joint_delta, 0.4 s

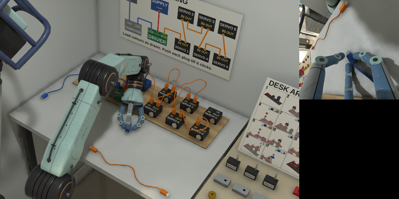R joints -9 31 76 -14 104 -14, 416 12 19, -65 -31 -69, 62 31 -72, 26, tips 0 -21 147, 19 9 146, -18 9 146. Torso joints 55. Base. Camera -564 -673 1152, 66 40 -64, 56 -83 5

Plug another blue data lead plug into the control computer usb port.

R500503501500497501486t500509500i493498501m507498501 B500500500
